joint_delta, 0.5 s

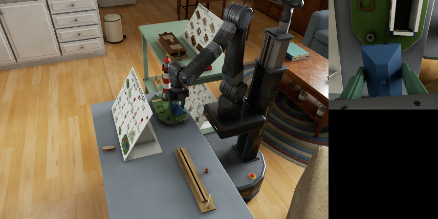R joints -19 16 102 1 61 101, 426 59 867, 1 1 -100, -99 -14 -1, 58. Torso joints 299. Base. Camera 814 1058 1739, -24 -74 -63, -95 31 -1

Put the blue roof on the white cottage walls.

R636467564496474443495 B500500500
